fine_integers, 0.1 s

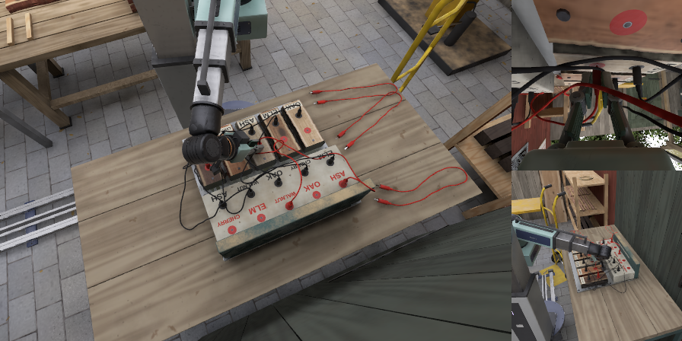R 62 -511 903, 61 36 -70, -50 86 0, 12. Base. Camera 14 -905 1606, 5 41 -91, 99 -13 -1
6186,-51088,90285,-6185,22822,2579,1165,0,0,0

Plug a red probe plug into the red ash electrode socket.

6186,-51088,88985,-6183,22867,2595,0,14,3,0
